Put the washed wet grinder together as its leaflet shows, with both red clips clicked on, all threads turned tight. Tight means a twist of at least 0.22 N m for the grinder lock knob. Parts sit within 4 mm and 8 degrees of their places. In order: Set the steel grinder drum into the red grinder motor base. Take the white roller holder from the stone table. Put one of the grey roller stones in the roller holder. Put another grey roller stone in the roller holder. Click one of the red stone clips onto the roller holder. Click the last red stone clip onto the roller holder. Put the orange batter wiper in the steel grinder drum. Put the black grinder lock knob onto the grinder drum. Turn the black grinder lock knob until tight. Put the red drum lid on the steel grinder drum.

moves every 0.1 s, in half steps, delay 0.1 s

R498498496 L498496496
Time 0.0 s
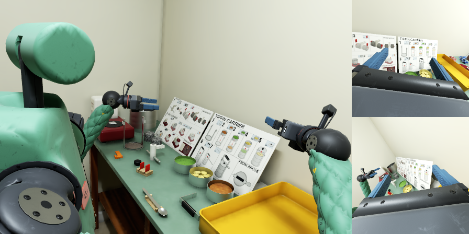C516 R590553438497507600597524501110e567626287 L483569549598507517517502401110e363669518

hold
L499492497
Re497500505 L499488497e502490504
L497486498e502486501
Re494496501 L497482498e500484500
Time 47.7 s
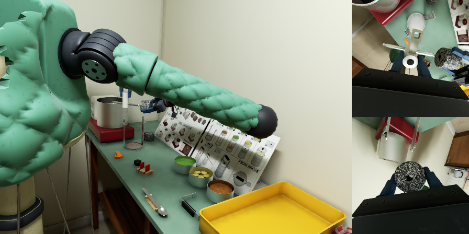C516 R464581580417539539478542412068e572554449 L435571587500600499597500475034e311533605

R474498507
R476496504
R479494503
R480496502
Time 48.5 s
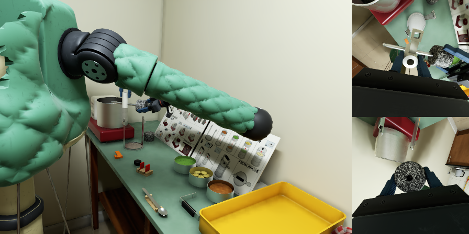C516 R458582582416537540477542412068e571558453 L435571587500600499597500475034e311533605

hold
R476496504
R454496509
R445496513
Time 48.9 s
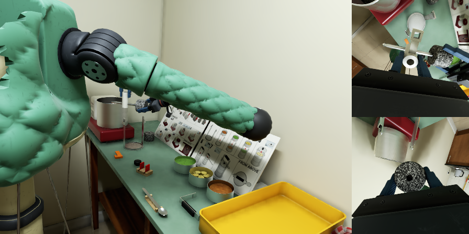C516 R454582583416537539478542412068e570559457 L435571587500600499597500475034e311533605

R449494510
R459494505
R470496502
R483494501
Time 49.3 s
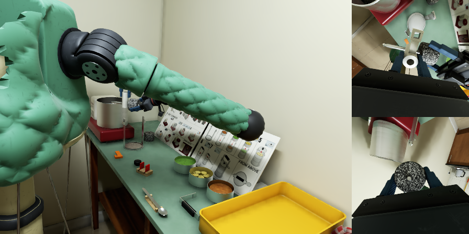C516 R445582585416537539478542412068e568562464 L435571587500600499597500475034e312533605

hold
R497496498
hold
hold
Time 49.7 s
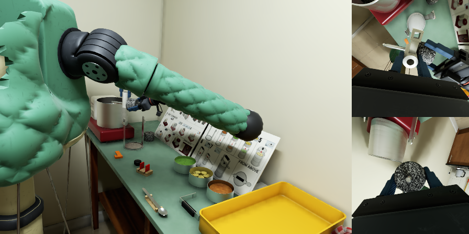C516 R444582586416537539478542412068e567562464 L435571587500600499597500475034e312533605

hold
R497496498500500500520
hold
hold
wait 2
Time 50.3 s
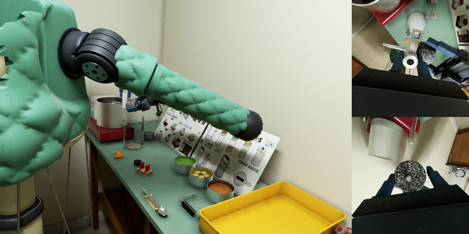C516 R444582586416537539478542412088e567562464 L435571587500600499597500475034e312533605

hold
R516498493
R547498485
R569498480501500498503
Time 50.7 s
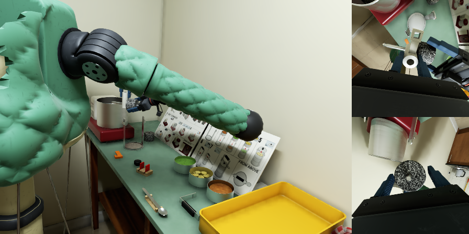C516 R447582585416537539478542412088e569561460 L435571587500600499597500475034e312533605

R574498480504498498500
R562504506517490485500
R534516547537476464500
R513522577551464452500 L496494502499520497500
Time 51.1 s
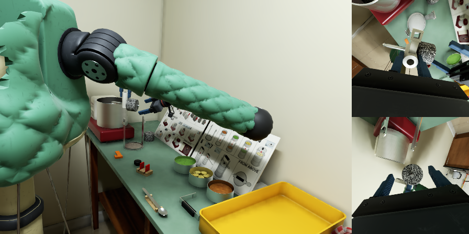C516 R462583585417541538487552416091e570559457 L435571587500600500597500475034e311533605

R511526585556458445500e471532595 L496494502499558497500
R514524582555454447500e472520593 L497494498501584498500
R515522578553452450500 L499492494501592498500
R514522575550450451500 L500490493501592498500
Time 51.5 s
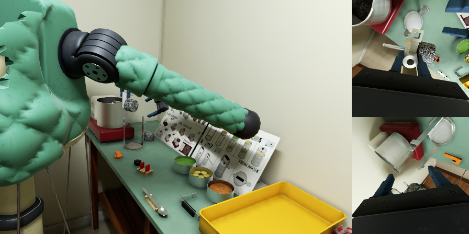C516 R465589603424557532536577447091e564563475 L435571587500600500576500434034e312530606

R514522575548446450500 L500490493500592500500
R517522579547442452500 L498492496498594499500
R515526578543440454500 L497494498499592497500
R510532577542436456500 L497494498499594497500
